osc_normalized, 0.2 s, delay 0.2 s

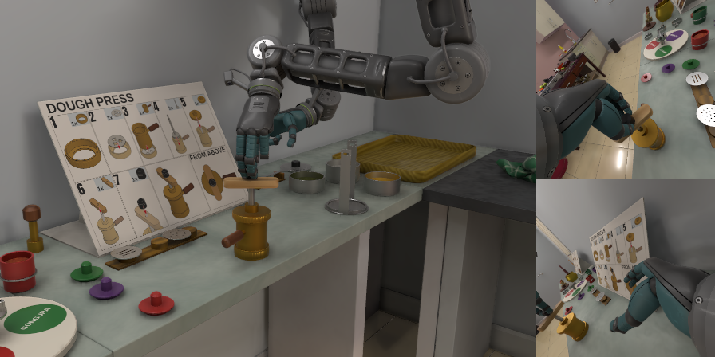R 149 -135 913, 43 80 -43, 88 -48 -1, 80, tips 15 -1 124, 23 94 125, 7 95 125, -10 40 66. L 272 153 930, -1 1 -100, -45 -89 0, 16, tips 16 -31 124, 24 -62 125, 7 -62 124, -10 -41 59. Base. Camera 530 1165 1215, -27 -92 -28, -96 28 1

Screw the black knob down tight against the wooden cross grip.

[0.000, 0.000, 0.000, 0.000, 0.000, 0.000, -0.67, 0.000, 0.000, 0.000, 0.000, 0.000, 0.000, 0.000, 0.000, 0.000, 0.000, 0.000, 0.000, 0.001, -0.008, 0.004, -0.016, -0.002, -0.627, 0.98, 0.005, -0.006, 0.000, -0.001, 0.011, -0.005, 0.000, 0.000, 0.000, 0.000, 0.000, 0.000, 0.000, 0.000, 0.000]
